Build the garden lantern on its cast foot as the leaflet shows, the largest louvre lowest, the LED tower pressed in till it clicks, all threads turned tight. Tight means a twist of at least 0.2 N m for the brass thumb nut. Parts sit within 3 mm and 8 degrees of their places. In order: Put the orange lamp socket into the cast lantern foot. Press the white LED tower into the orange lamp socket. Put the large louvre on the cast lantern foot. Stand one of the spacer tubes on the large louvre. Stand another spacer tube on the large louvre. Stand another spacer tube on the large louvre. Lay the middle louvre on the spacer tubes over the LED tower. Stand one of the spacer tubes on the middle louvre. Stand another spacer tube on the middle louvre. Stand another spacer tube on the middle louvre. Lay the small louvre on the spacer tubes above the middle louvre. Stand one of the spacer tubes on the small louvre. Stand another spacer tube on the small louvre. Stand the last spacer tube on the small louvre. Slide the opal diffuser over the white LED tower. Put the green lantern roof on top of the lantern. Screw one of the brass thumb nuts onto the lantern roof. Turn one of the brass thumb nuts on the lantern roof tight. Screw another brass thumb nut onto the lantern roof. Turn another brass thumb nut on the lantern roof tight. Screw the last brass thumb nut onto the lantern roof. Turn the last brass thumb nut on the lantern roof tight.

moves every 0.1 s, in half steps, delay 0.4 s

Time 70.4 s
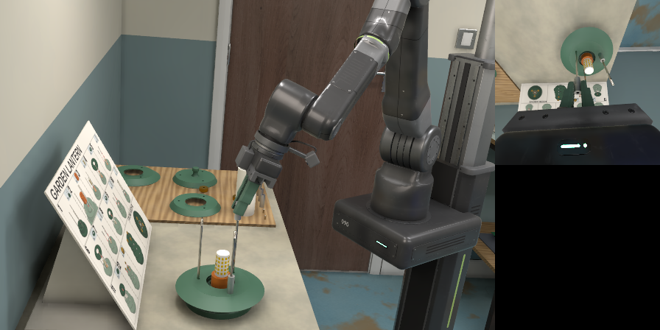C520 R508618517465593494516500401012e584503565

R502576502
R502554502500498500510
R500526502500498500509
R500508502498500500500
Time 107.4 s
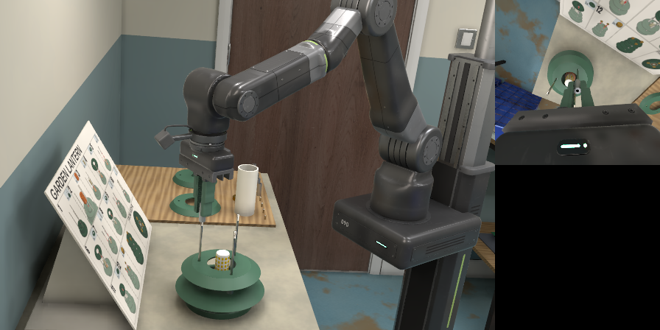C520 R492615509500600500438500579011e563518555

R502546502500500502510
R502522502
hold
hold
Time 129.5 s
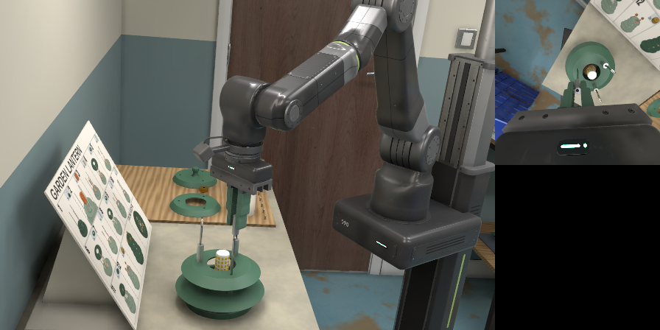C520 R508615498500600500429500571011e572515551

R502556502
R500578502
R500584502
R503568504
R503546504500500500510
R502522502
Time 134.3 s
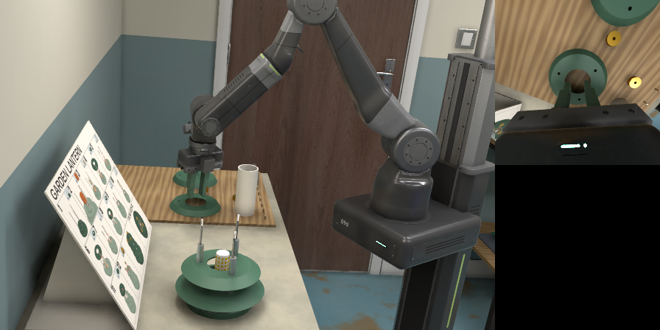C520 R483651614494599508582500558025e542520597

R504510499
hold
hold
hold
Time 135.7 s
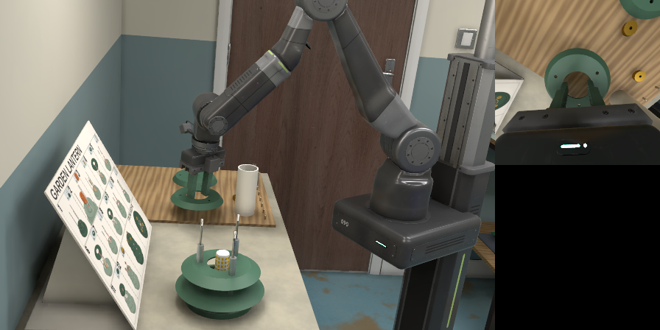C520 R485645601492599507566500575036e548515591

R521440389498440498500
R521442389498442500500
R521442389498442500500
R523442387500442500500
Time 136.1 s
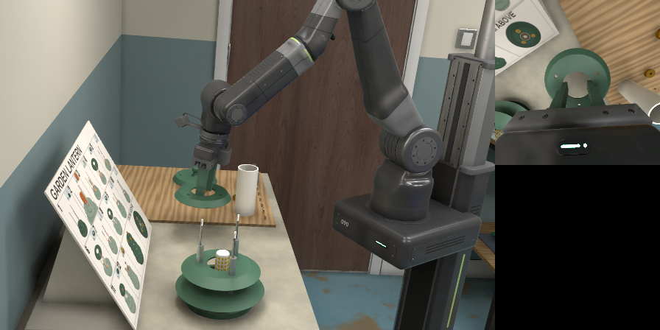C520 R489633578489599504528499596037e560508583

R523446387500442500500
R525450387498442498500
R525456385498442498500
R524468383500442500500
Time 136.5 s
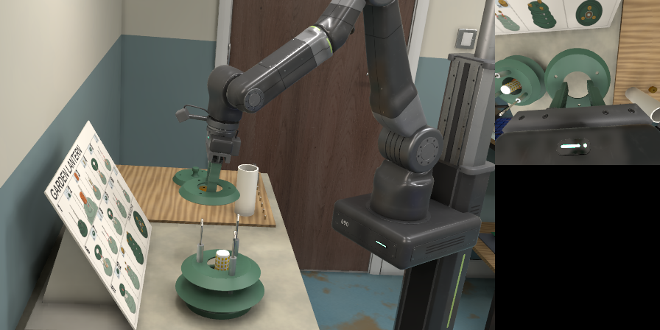C520 R494620553489599499483500599037e570505577

R523482387500444500500
R519508412498454500500
R513534443498466500500
R508544474498482500500
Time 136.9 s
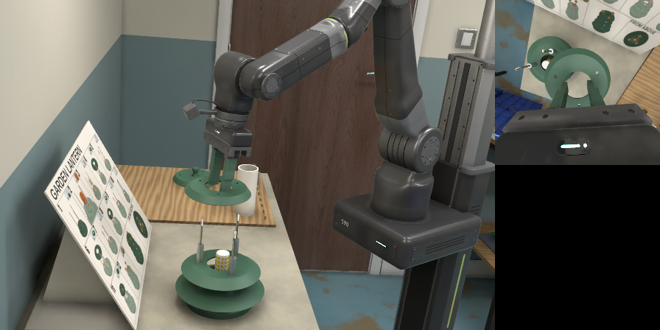C520 R499609528491599494443500582037e575505570

R503540493
R501524504500500500500
R501508504
hold
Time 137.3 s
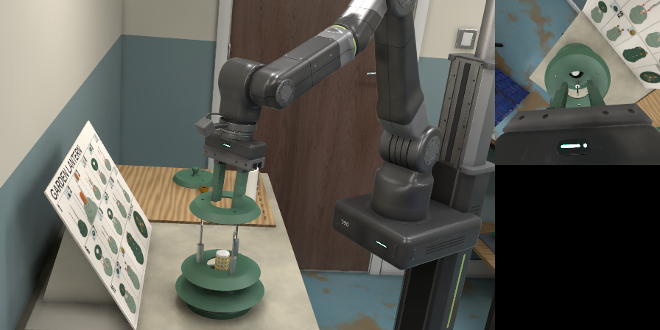C520 R503611509494599492418499557037e574509561

hold
hold
hold
R501498504
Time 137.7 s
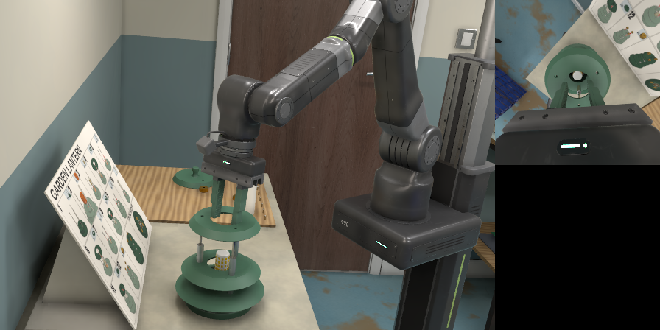C520 R503617508494599492417499555037e572511558

hold
hold
hold
hold
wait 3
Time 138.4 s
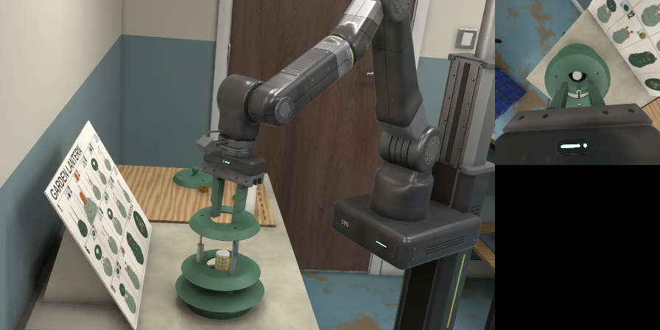C520 R503617508494599492417500555037e572511559

R500502502
R502506502
R502508502500498500500
R502506502
hold
R500500502
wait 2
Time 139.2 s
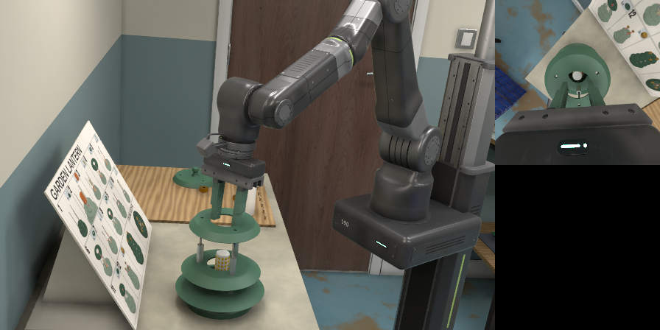C520 R503618508494599492416500555037e571511558

hold
R502516502
R502534502
R500546502
R500546502
R502536502
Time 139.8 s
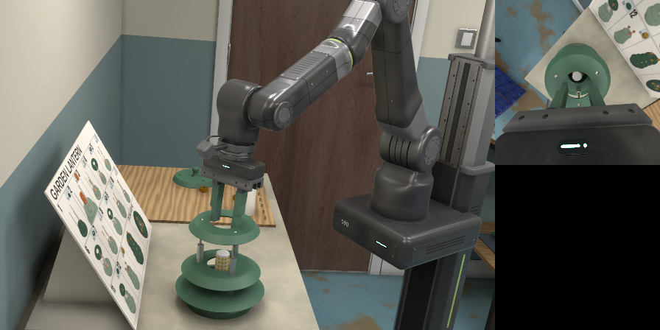C520 R503619508494599492416500555037e571512558

R502524502
R502510502
hold
R500500502498500500494
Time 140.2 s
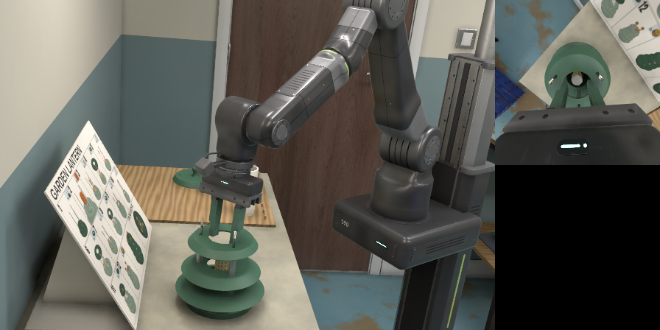C520 R503628508494599492416500555037e568515555

hold
hold
R502500502
R502498502500500500500
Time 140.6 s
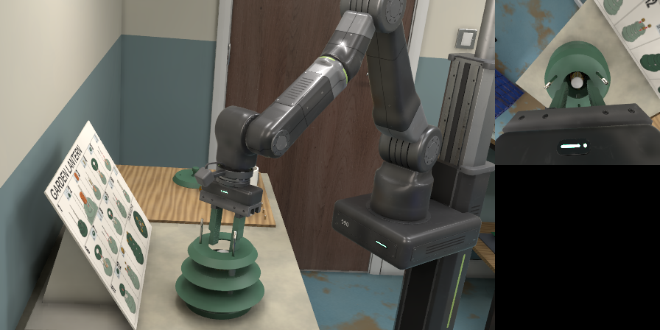C520 R503632508494599492416499555037e567516554

hold
hold
R500472502
R500442502
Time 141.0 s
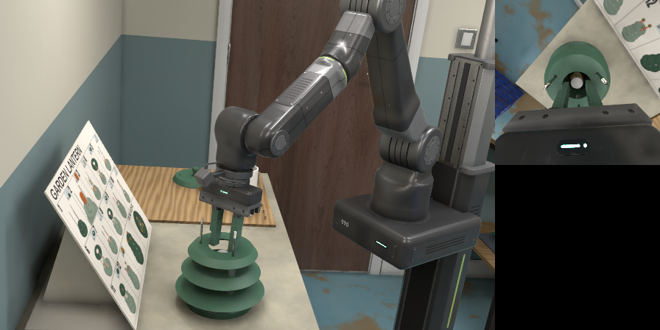C520 R503632508494599491416500555031e567516554

R503418504500502500500
R504412510500504500500
R506426542502512500500
R510448577502522498500
R514468605502526498500
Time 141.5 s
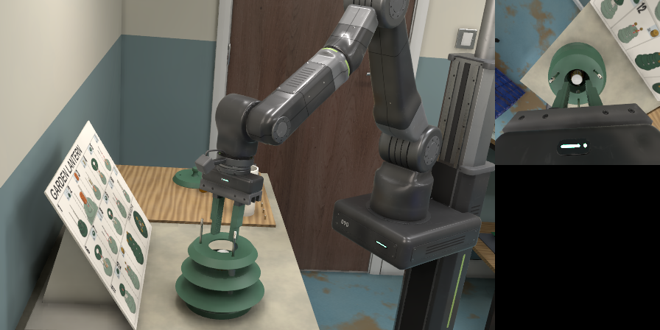C520 R503624508494599491416500555031e569514556

R516482619502528498500
R518494627502530498500
R518502627502532500497
R518506627502530500500
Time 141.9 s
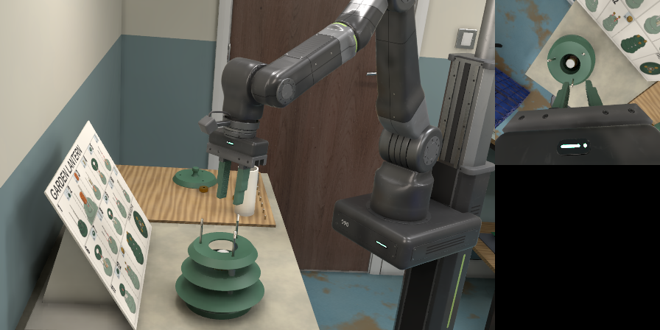C520 R505610520494600493423500564031e575506565

R518508627504530497500
R518510627504530497500
R519512625502530498500
R519516625502530498500
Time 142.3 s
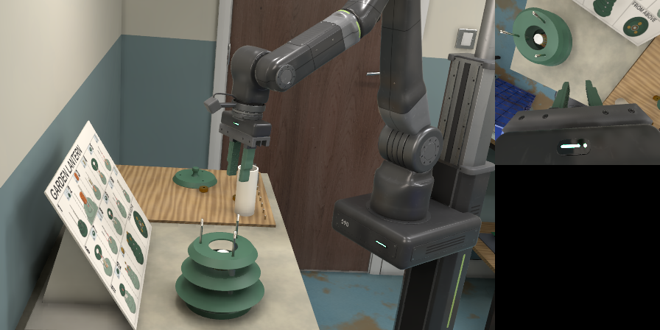C520 R508609547493600495440500580031e582500579

R517518625502530498500
R517520625502530498500
R517522623502530498497
R517524623504530497500
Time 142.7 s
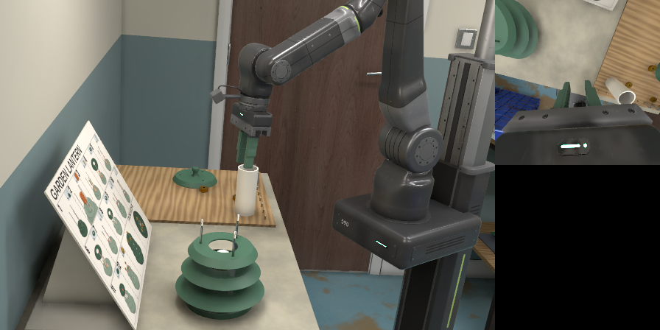C520 R512611574494600497459501591028e586496590

R517526623504530497500
R517528623502530498500
R517530623502530498500
R517534621502532498500
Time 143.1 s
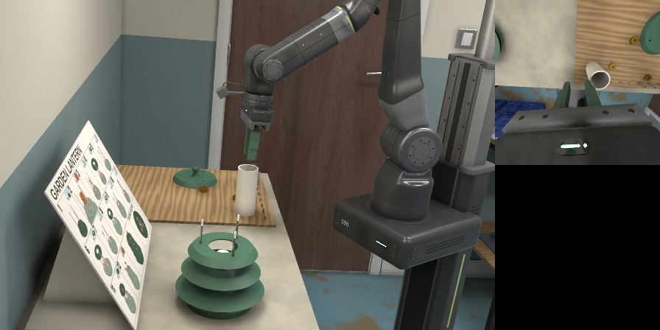C520 R515616601496600498481501598028e587495597

R516538619502530498500
R516544617502530498500
R515550613502530498500
R514564605502530498500
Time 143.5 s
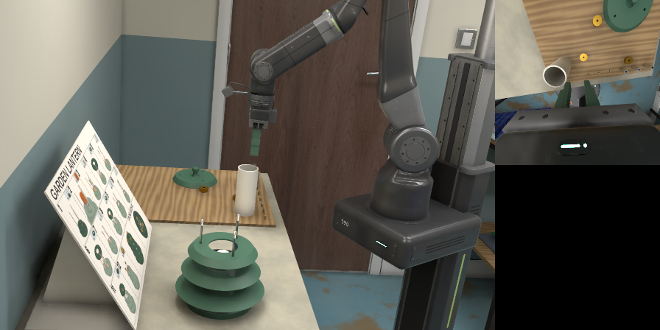C520 R519622627497600499503501600025e582497605

R514574591502528498500
R507570558502522500500
R504560526502514500500
R501536508502506500500
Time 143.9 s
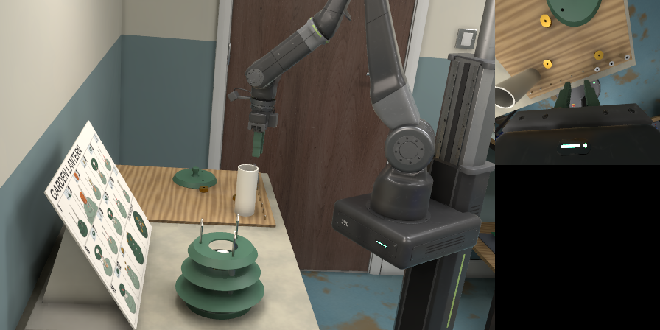C520 R522633652499600499526501597025e572501617

R500512502502502500500
hold
hold
hold
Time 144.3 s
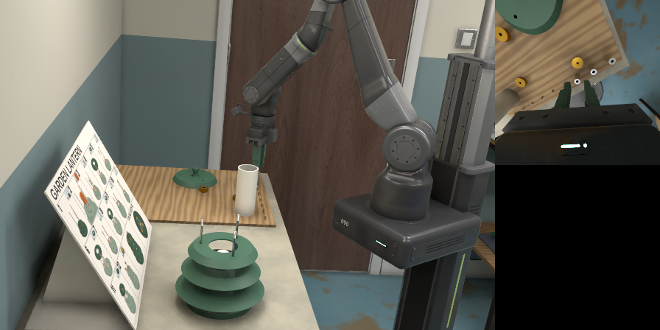C520 R524647663500600499540501592025e560509628

hold
R501500496
hold
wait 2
R500516498
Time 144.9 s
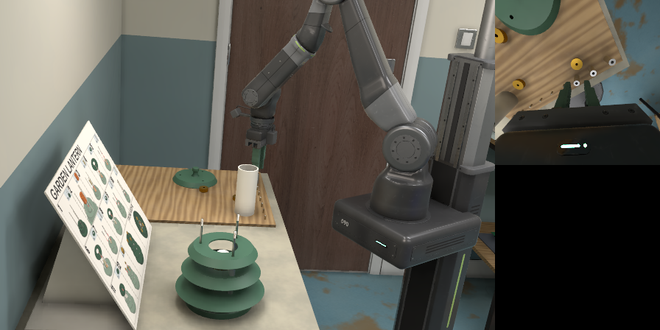C520 R524647663500600500540500592025e559510629

R500534498
R502536498
R502526500
R502514500
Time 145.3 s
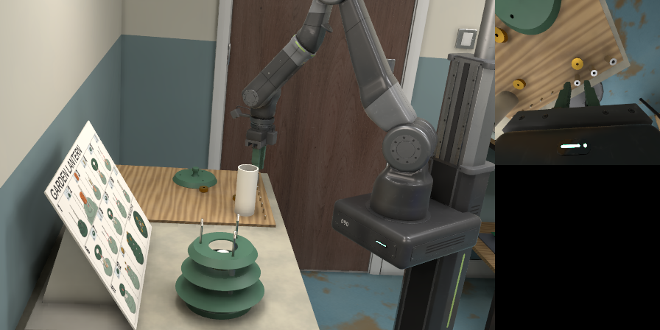C520 R524648663500600500540500592025e559510629

hold
hold
R502498498500500500482
hold
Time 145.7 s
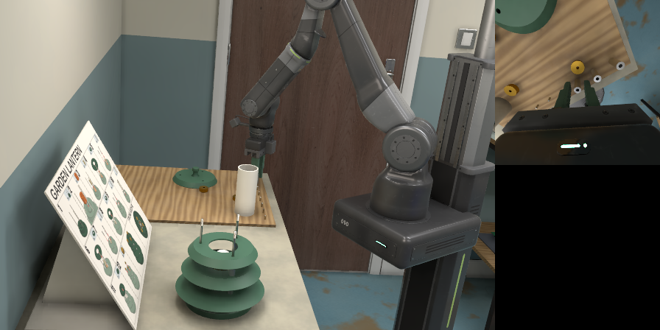C520 R524655663500600500540500592025e554514631

hold
hold
hold
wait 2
R502500500500500500495
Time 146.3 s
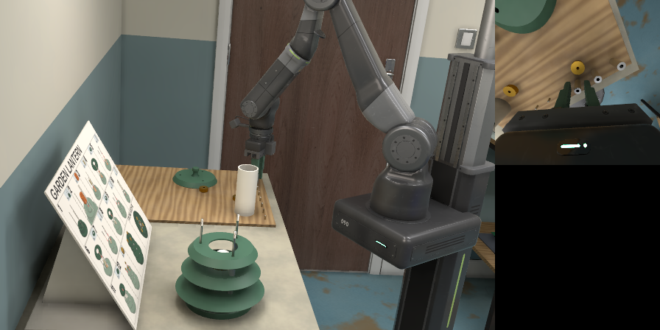C520 R524655663500600500540500592017e554515631

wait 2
R500464498
R499426494500496500500
R499398478500486500500
R493390457500478500500
R487398429500474500500
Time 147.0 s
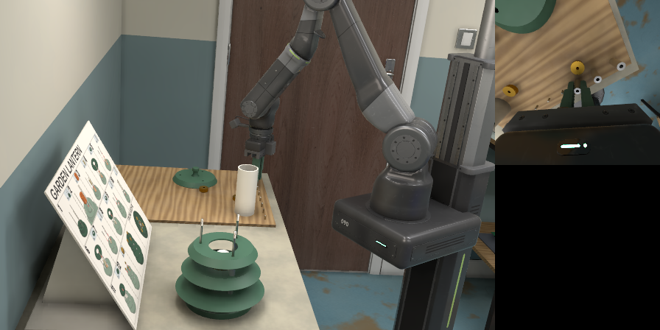C520 R524655663500600500540500592011e554515631

R482414408500472500500
R479432392500472500500
R478444382498474500500
R475454378498474500500
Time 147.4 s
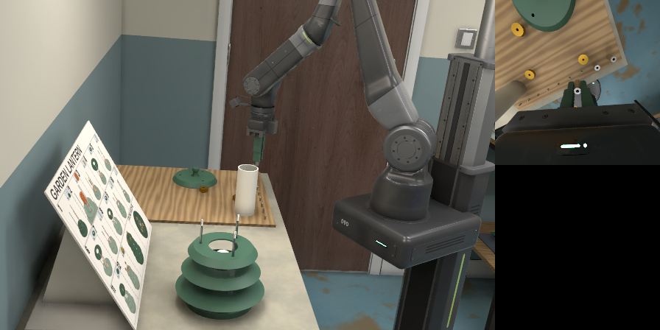C520 R522632656500600500529500596011e572502618

R475462374498472500500
R474470372498472498500
R474472372498472500500
R474476370498472500500
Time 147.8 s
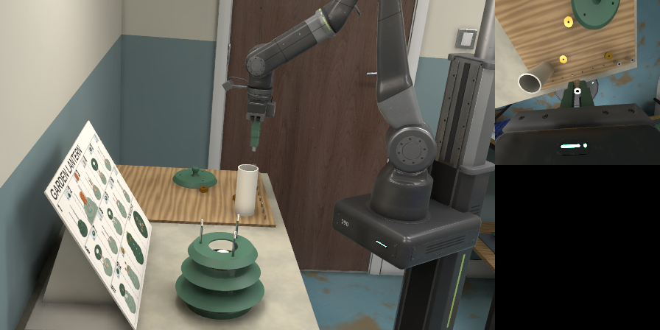C520 R517618633500600501509500600011e582497606

R476480370498472500500
R474484370500474500500
R474488370500474500500
R474490368498472500500
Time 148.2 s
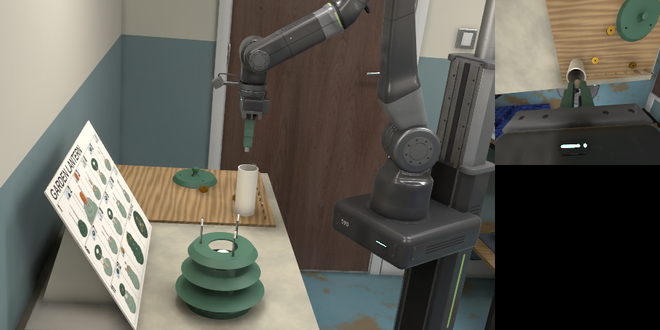C520 R512612609500600500491500600011e585496600

R474492368498472500500
R474492368498472500500
R474494370498472498500
R474498370498472500500
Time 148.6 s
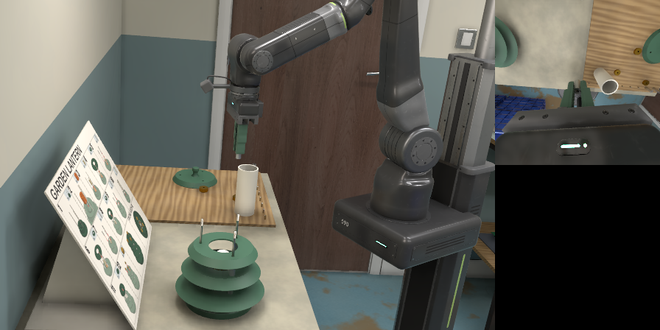C520 R507608581500600501471499596011e583497592

R474502368498474500500
R474502368498474500500
R474504372498472500500
R475510378498474500500
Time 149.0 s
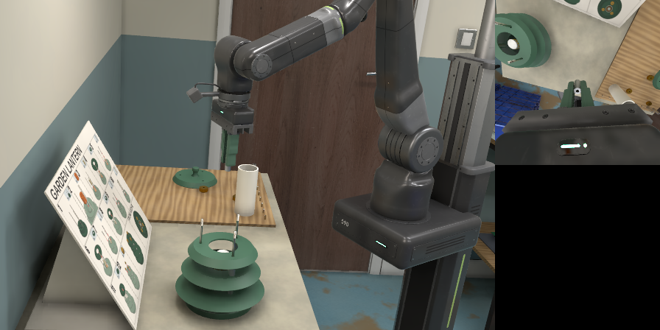C520 R501606553500600501451500587011e577501580

R479516390500476500500
R486528425500484500500
R495532464498492500500
R499520492
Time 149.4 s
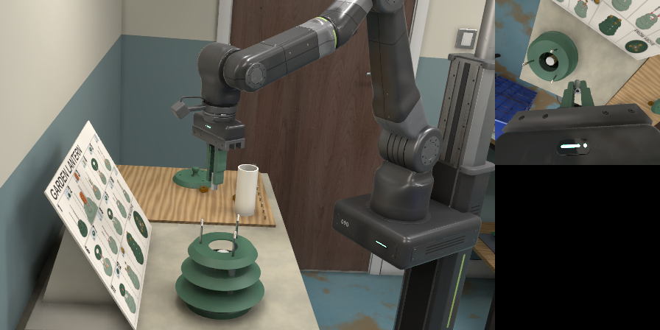C520 R496606525500600500435500576011e569509566

R500506502
R500500502
hold
hold
